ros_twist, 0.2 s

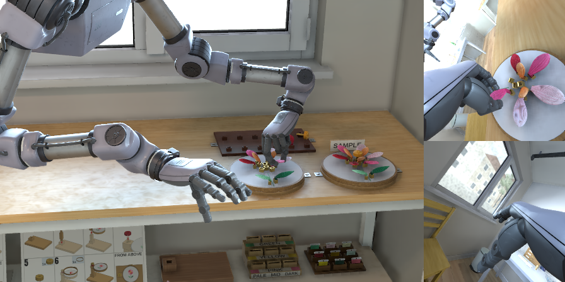R 406 -235 252, 67 -20 -71, 67 -25 70, 96, tips 15 -12 123, 26 105 124, 5 106 125, -16 106 122, -40 102 103. L 419 386 70, 20 -16 -97, 61 79 -1, 21, tips 15 -28 124, 22 -64 125, 5 -65 125, -12 -42 56, -28 -39 52. Base. Camera 668 -1424 930, -22 89 -41, 97 25 2

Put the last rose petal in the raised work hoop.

right_twist: {linear: {x: 0.000, y: 0.000, z: 0.000}, angular: {x: 0.00, y: 0.00, z: 0.00}}
right_gripper: {position: 0.096}
right_thumb: {thumb_x: 0.000, thumb_y: 0.000, thumb_z: 0.000}
right_index: {index_x: 0.000, index_y: 0.000, index_z: 0.000}
right_middle: {middle_x: 0.000, middle_y: 0.000, middle_z: 0.000}
right_ring: {ring_x: 0.000, ring_y: 0.000, ring_z: 0.000}
right_little: {little_x: 0.000, little_y: 0.000, little_z: 0.000}
left_twist: {linear: {x: -0.002, y: 0.002, z: -0.013}, angular: {x: 0.02, y: 0.01, z: -0.02}}
left_gripper: {position: 0.006}
left_thumb: {thumb_x: 0.000, thumb_y: 0.000, thumb_z: 0.000}
left_index: {index_x: 0.000, index_y: 0.000, index_z: 0.000}
left_middle: {middle_x: 0.000, middle_y: 0.000, middle_z: 0.000}
left_ring: {ring_x: 0.000, ring_y: 0.000, ring_z: 0.000}
left_little: {little_x: 0.000, little_y: 0.000, little_z: 0.000}
cmd_vel: {linear: {x: 0.000, y: 0.000}, angular: {z: 0.00}}
